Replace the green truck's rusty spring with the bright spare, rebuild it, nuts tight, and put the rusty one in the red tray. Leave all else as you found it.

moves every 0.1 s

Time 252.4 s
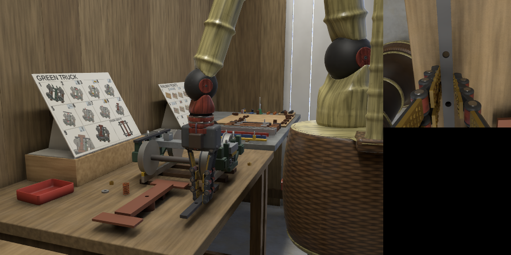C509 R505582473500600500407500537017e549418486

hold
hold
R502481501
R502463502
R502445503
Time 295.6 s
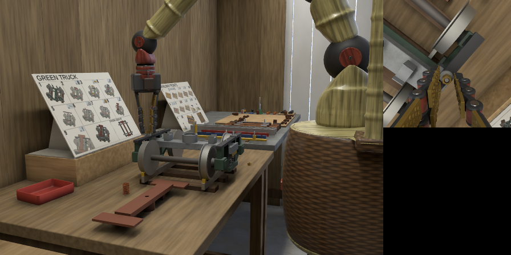C509 R461550551500600500407500464020e541417525

R502498501
hold
hold
hold
hold
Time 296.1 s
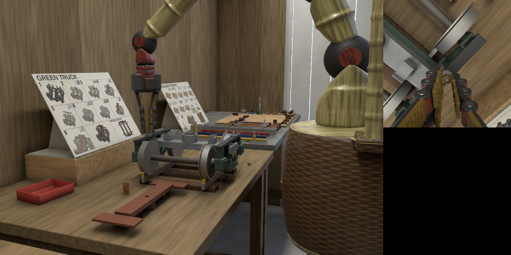C509 R461550551500600500408500462012e541417525

hold
hold
hold
hold
hold
hold
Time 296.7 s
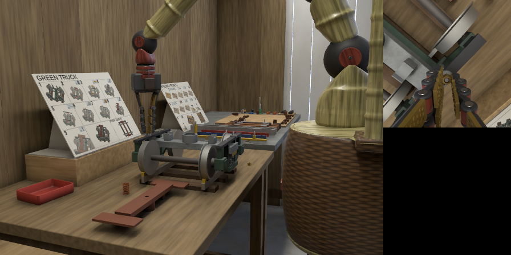C509 R461550551500600500408500462010e541417525

R502498501500524500500
R502498501500548500500
R502498501500561500500
R502498501500562500500
R502498500500563500500
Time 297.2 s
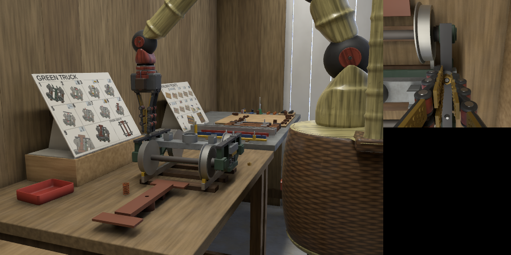C509 R461550551500600500410500544010e541417525

R502498500500563500500
R502498500500563500500
R502498500500562500500
R502498500500562500500
R501498500500562500500
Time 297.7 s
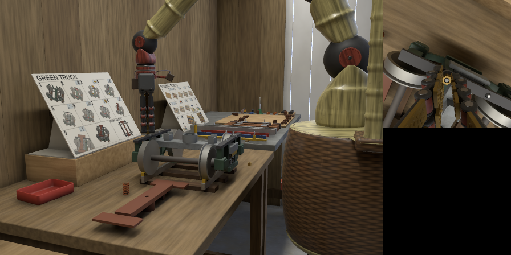C509 R461550551500600500498500600010e541417525

R501498500500563500500
R501498500500563500500
R501498500500562500500
R501498500500562500500
R501498500500562500500
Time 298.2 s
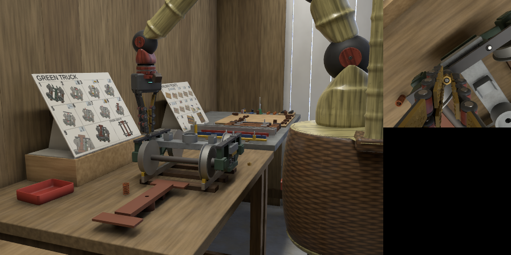C509 R461550551500600500588500548010e541417525

R501498500500563500500
R501499500500563500500
R501499500500562500500
R501499501500562500500
R501499501500562500500
